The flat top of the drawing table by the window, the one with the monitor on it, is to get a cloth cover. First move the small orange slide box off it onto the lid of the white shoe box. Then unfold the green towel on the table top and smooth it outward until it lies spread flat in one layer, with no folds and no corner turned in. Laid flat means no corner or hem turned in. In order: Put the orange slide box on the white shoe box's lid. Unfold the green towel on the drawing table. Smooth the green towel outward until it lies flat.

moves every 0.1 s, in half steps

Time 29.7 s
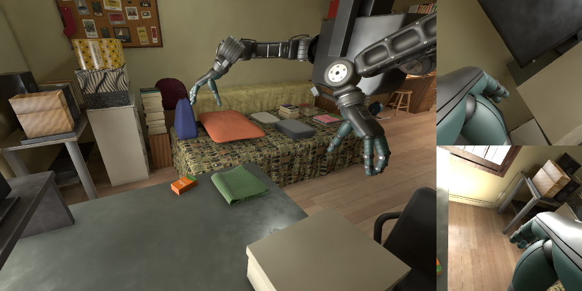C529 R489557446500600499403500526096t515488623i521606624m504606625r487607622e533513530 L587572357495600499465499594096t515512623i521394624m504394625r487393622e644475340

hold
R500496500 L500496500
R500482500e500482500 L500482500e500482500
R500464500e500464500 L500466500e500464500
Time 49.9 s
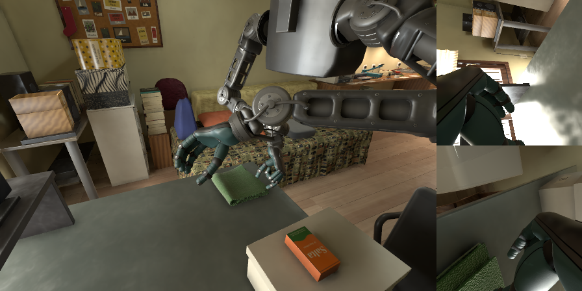C529 R545626405437576486553529420030t515515625i515578625m506544575r490540566e515566505 L487568339447571454566500425041t515481624i521425625m504424625r488424622e612522313

R499536498
R499544496
R499540496t500501500
R496526499t500507499i500494499m500500499
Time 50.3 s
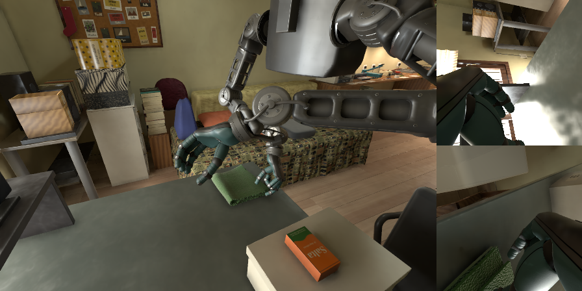C529 R545635404437576486553530420030t515516625i515577625m506544575r490540566e517567504 L487568339447571454566500425041t515481624i521425625m504424625r488424622e612522313

R496510501t500505500i500495500m500499500
R493502502t500505500i500495500
R495498503t500507499i501493499m500500499r500500499
R495494503t500504500i500496500m500501500r500500501
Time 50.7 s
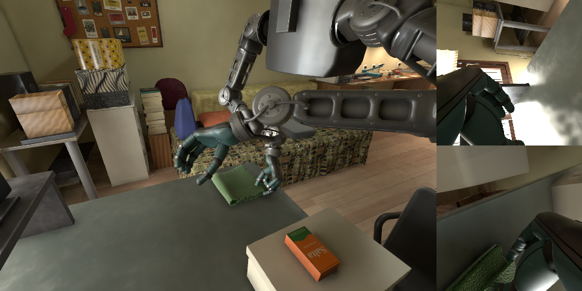C529 R544635404437576486553529420018t515523624i516570625m506543574r490540565e517567504 L487568339447571454566500425041t515481624i521425625m504424625r488424622e612522313

R496492501t500508498i501492499m500501499r500501500
R496490501t501518495i502483495m500500497r500501498
R498488501t503529490i504472490r500500497
R498488501t502525491i503477491m500500497r500500497
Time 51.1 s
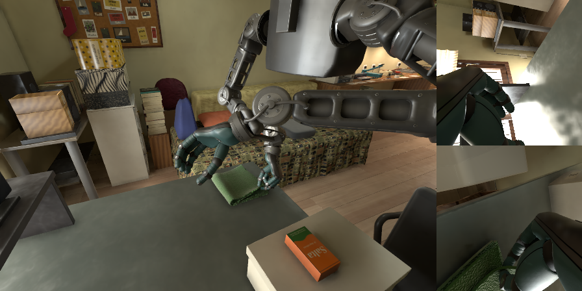C529 R543633405437576486553529420000t517538621i518555622m506543571r490540563e516566505 L487568339447571454566500425041t515481624i521425625m504424625r488424622e612522313

R498490500m500500497r500500497
R498492500t502520492i503482492m500500497r500500497
R498494501t502520492m500500497r500500497
R498496501t502521491i504480491m500500497r500501497
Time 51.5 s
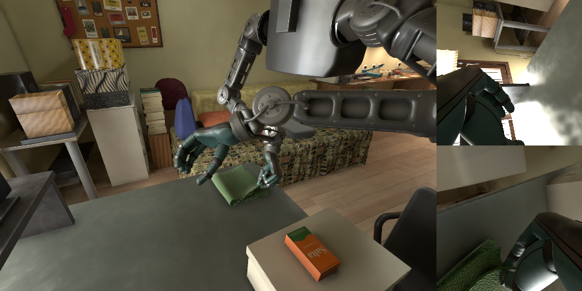C529 R543631405437576486553529420000t516539622i517555623m506544567r490541560e515566505 L487568339447571454566500425041t515481624i521425625m504424625r488424622e612522313

R498496500t502522490i504479490m500500497r500501497
Ri504478490m500500497
Rt502523490r500501498
Rm500501498
Rt503524489i505477489r500501499
R498500500t503525489r500501499
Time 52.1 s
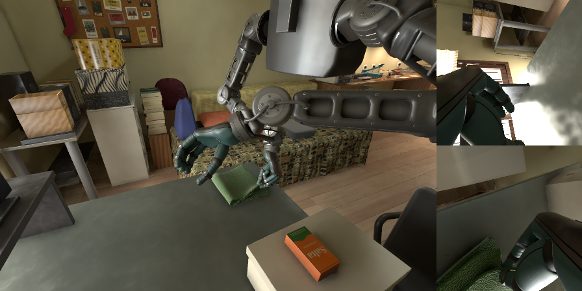C529 R543631405437576486553529420000t516539622i517555623m506545563r490542556e515566505 L487568339447571454566500425041t515481624i521425625m504424625r488424622e612522313

hold
R498498501i505476488
R488482505t503526488
R475464510
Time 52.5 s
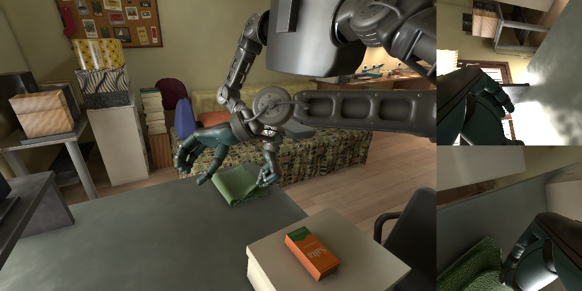C529 R542629405437576486553529420000t516539623i516554624m506545563r490543556e514566506 L487568339447571454566500425041t515481624i521425625m504424625r488424622e612522313

R468454513t503527488i505475487
R470454511
R484472506
R493490502t503527487i505474487
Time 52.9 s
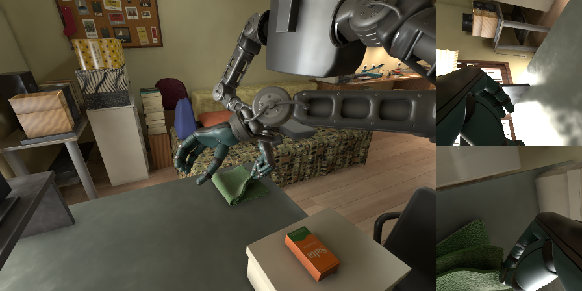C529 R536621408437576486553529420000t516539623i516555624m506545563r490543556e509563510 L487568339447571454566500425041t515481624i521425625m504424625r488424622e612522313

hold
hold
Ri505474486
R494494500499500498500t503528487
R468468496493504494500
